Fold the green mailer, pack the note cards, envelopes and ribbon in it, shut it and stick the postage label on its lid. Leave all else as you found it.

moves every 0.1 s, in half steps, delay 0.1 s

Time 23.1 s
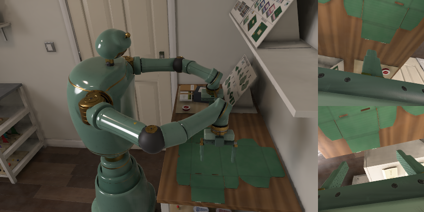C530 R548673420497598480599500486110e486620395 L560673518502598521401500513000e521622568

R498536501e507536489 L498536501e512530508
R497536500e507534489 L498534501e512530508
R499534498e507532489 L497534500e514526507
R498530501e507532489 L497532500e515524508
R498524501e507528489 L498524501e515520508
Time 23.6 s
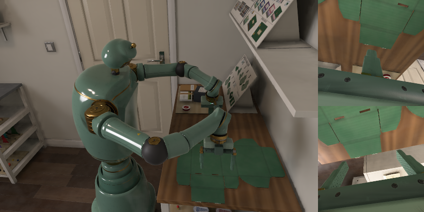C530 R548683420497598480599500486110e488630392 L560683518502598521401500513000e525630570

R497516500e504518492 L498514501e509508505
R497504500499500498500 L497504500e503498503
Le500494500
hold
hold
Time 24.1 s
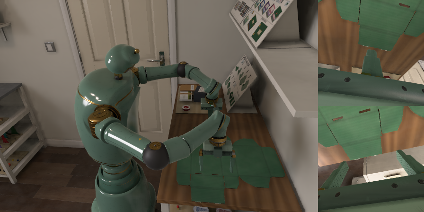C530 R547686420498598479599499486110e489633390 L560686518503598521401500513000e527632572

hold
R498500501
R503508500500500500483 L504508499
R515522496 L514522498
R526538491500500500463 L529538497499502498500
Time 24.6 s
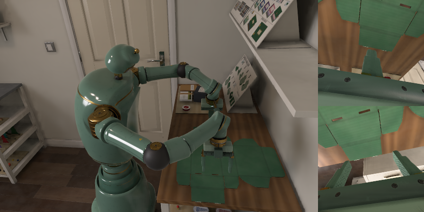C530 R548687420497598479599500486093e489634390 L561687518502598521401500513000e527632571

R537554485 L545556494
R543564482500500500461 L550568492
R544566481 L550570492
R541564484502498499472 L546564493
R534558487 L536556493
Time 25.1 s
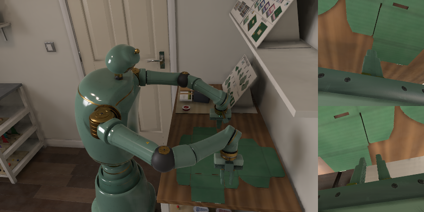C530 R559703416496598480599501486008e494644397 L573704517502598521401499514000e527644563

R522546492 L523544496
R510536497 L509532498
R503524500 L502522499
R500516500499500498500 L500514500
R500512500 L500510500
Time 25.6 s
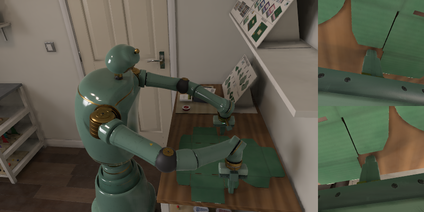C530 R563713414497598480599500487000e497651403 L578713516503598521401500514000e525651555

hold
hold
R500506503 L503506497
R501502504 L508500494
R502500514 L507500486
R504500523 L501500483
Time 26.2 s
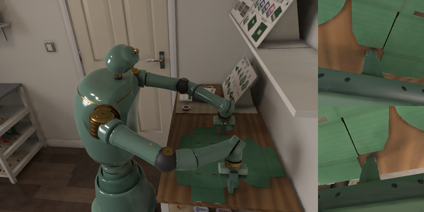C530 R563713414497598479599500487000e497651403 L578713515503598521401500514000e525651554

R504500523 L497500484
R500500518 L496500485
R494496521 L490496488
R485494526 L481492495
R473492533 L467490504
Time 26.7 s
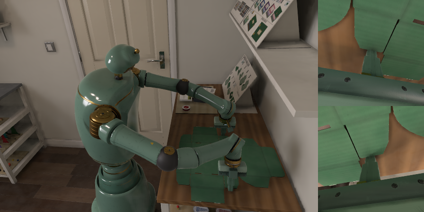C530 R563713417497597478599500486000e497651404 L578713514504597522401500514000e525651552

R461492541 L457492510
R454494544 L449496514
R449498545506500500500 L446498517
R448500547 L445500518
R449498545 L445500518
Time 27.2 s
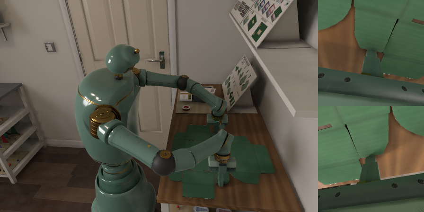C530 R553712423497597477599499486000e493650398 L568712520504597523401501514000e526650567

R451498544 L445498518495502504500
R452498543 L449496517
R461498538 L458496512
R470496533504500502500 L467496504498500501500
R482490525494500502500 L479490497507500499500
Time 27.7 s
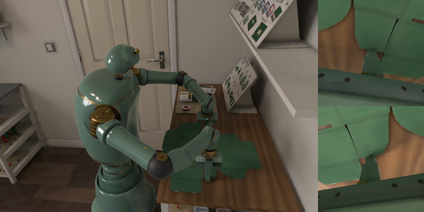C530 R541712431497597477599499486000e491649394 L556712527504597522401501515000e524649580

R494482521483500504500 L488482486517500499500
R500474521470500507500 L492474481531500497500
R501470523464500507500 L493468480537502498500
R501478520479500502500 L496478480521502498500
R501492517 L497492484504500499500
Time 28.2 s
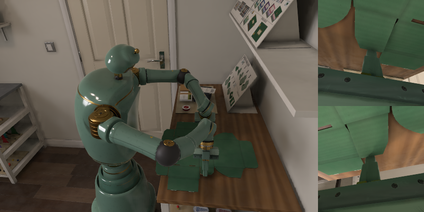C530 R539706434493588454599500485000e499641404 L554707528507588546401500515000e527641568

hold
R500502513506498500500
R501504510508498501500 L497504490491500502500
R500516500529500497500 L500514500471502506500
R499528490550502494500 L506526510451502510500
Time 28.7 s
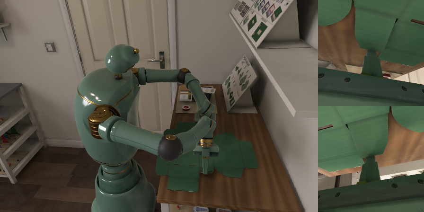C530 R539705434493587451599500486000e500640405 L554706527508587549401501514000e527640566

R500534487556500492500 L506534513444500511500
R499530490553500492500 L502532509445500507500
R500518500543500492500 L499518498457500505500
R502504512533500493500 L497504490469500503500
R500492513522500495500 L498492488477500504500
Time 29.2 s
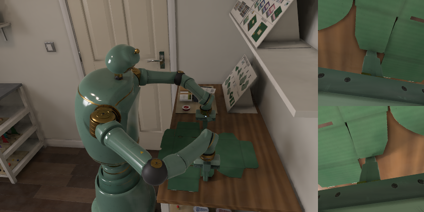C530 R539713432498600494599501485000e485651388 L555713529501600506401500515000e521653589

R500482516519500497500 L496482485480500504500
R501472523523500496500 L493472480477500504500
R502468530530500495500 L491466471471502506500
R504468541533500496500 L489466459468502506500
R506474550529498497500 L487474451471500506500
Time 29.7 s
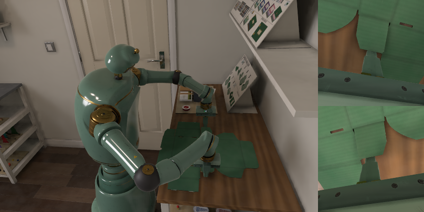C530 R540707435503599516599500485000e479652384 L555707526498599484401501515000e518654595

R508482559 L488484442484500503500
R509492566500500500500 L488492437500500500500
R509504566484500503500 L489504434517500496500
R510516565470500505500 L490514435529500494500
R508528553465500506500 L492528447535500494500
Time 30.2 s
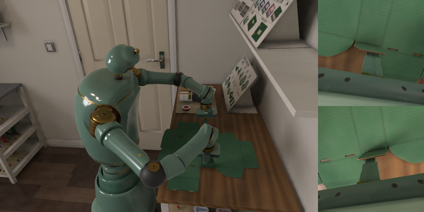C530 R542703451503597523599500486000e486652390 L552704510497597477401501515000e521654586

R505534540469500503500 L492536462532500494500
R501530523480500501500 L495530478520500496500
R499520511 L497520490
R500510503497500500500 L497508497502500499500
L499502498
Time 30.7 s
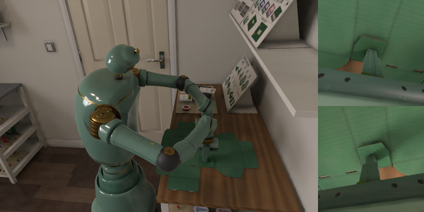C530 R543711460500600501599500485000e497651404 L551711501500600500401500515000e525653568

hold
hold
R499486493 L501488507
R499470483503502500500 L504472517497500500500
R495454463507502499500 L508454538493500501500
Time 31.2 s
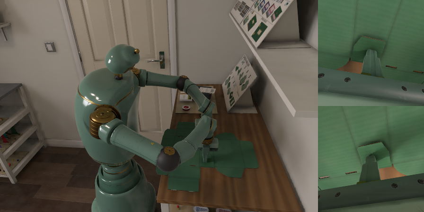C530 R543710460500600500599500486000e497651404 L551711501501600500401501515000e525652568

R491446445507500499500 L511444556493500501500
R484442438500500500500 L506442566500500500500
R474446435493500501500 L495446569507500499500
R457466434484500503500 L478466576516500500500
R438488429480500504500 L464488588521500498500
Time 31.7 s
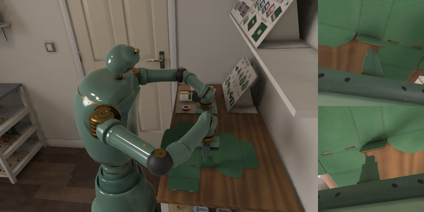C530 R540696446501600502599500485000e490643392 L552697516501600498401501515000e524644583

R427506426478500505500 L455506595523500496500
R422518422477500507500 L450516599523500499500
R427528426480500504500 L454528594520500499500
R435538432487500503500 L459540584514500498500
R445550441493500504500 L467550572508500501500
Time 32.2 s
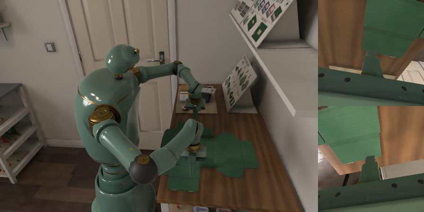C530 R522699426498598483599499485000e476639379 L541699541504599517401501515000e518639600

R459556451 L475554560
R473548465 L484550543
R483538480 L491540523
R491526492 L495526509
R497516500 L500514503
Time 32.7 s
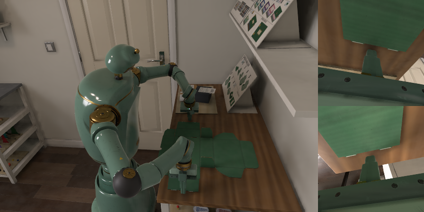C530 R512712414496598480599500485000e465645373 L535712555504598520401500516000e510647611

L500508500
R501506502
hold
hold
R503502503 L496504498
R504500505500498500500 L495502497500498500500
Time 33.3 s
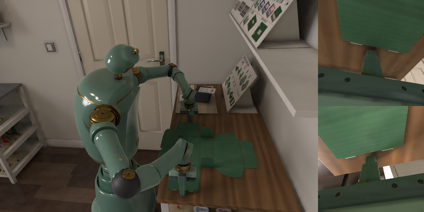C530 R511713414497598479599500485000e465646373 L535713555504598520401501516000e510647611

R505498509 L493502488
R503500513 L493502480
R502500512 L495502478
R502498512 L496500480500500500500
R501486510490500501500 L498488486510500499500
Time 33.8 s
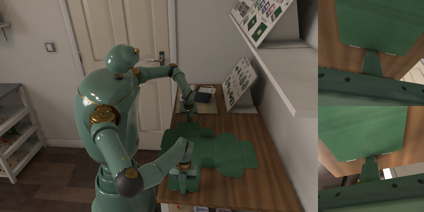C530 R512713416497598479599500486000e467646374 L534713553504598521401501515000e511647609

R500472513480500504500 L497474487520500499500
R501466517468500506500 L496464483530500495500
R502464521461500507500 L495464478539500493500
R503466526457498508500 L497466474543500492500
R505468530454498507500 L497468471546502493500e539446376
